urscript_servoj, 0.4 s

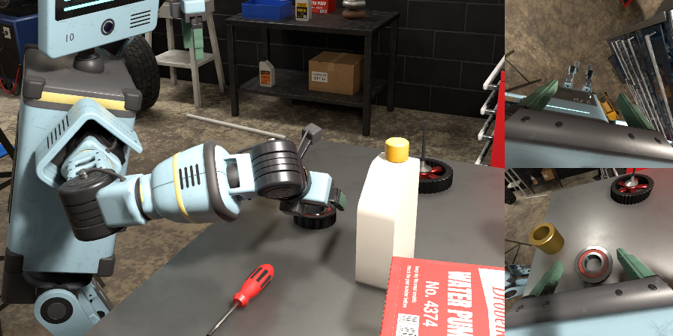R joints 58 102 -31 73 -36 87 -69, 374 -599 44, 49 61 -62, 78 -63 -1, 99. L joints 153 3 -82 77 -43 107 -95, 296 -43 188, 0 0 -100, 0 -100 0, 110. Torso joints 485. Camera -9 -1593 590, 25 88 -41, 96 -29 -4
servoj([1.0080, 1.7868, -0.5337, 1.2788, -0.6219, 1.5271, -1.1964]) # right
rq_move(26) # right
servoj([2.6790, 0.0577, -1.4382, 1.3491, -0.7525, 1.8652, -1.6608]) # left
rq_move(0) # left
set_torso([0.485])

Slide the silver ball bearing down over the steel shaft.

servoj([1.0153, 1.7835, -0.6071, 1.2962, -0.6028, 1.4748, -1.2389]) # right
rq_move(125) # right
